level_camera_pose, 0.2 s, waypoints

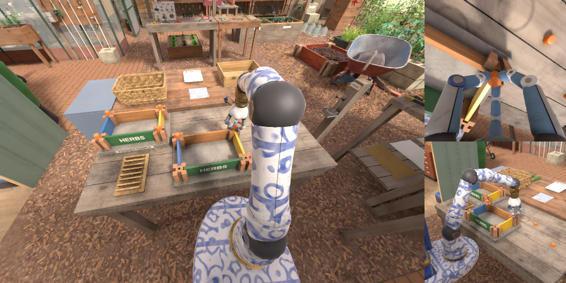R 119 524 542, -6 100 7, 98 4 19, 17, tips 0 -17 145, 14 6 144, -14 10 145. Base. Camera 642, 0 77 64, 100 0 0
R530631385494600507598504519017t500500500i500500500m500500500 B500500500

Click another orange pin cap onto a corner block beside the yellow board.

R530634386495600505598504519021t500527484i467483474m533480474
